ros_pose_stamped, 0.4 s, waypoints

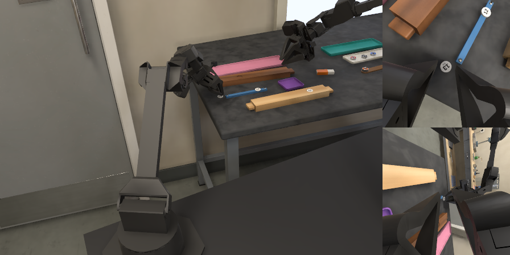R 458 -120 132, -11 89 -44, -7 43 90, 20. L 559 70 21, 5 -51 -86, -99 -11 1, 30. Camera -445 529 626, 78 -27 -56, -38 -92 -9
right_pose: {position: {x: 0.4583, y: -0.1199, z: 0.1317}, orientation: {x: 0.058, y: -0.846, z: -0.529, w: 0.027}}
right_gripper: {position: 0.0196}
left_pose: {position: {x: 0.5593, y: 0.0701, z: 0.0215}, orientation: {x: 0.720, y: -0.640, z: 0.197, w: 0.182}}
left_gripper: {position: 0.0304}

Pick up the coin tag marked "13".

right_pose: {position: {x: 0.4581, y: -0.1198, z: 0.1321}, orientation: {x: 0.054, y: -0.848, z: -0.527, w: 0.026}}
left_pose: {position: {x: 0.5596, y: 0.0656, z: 0.0135}, orientation: {x: 0.721, y: -0.637, z: 0.202, w: 0.184}}
left_gripper: {position: 0.0310}
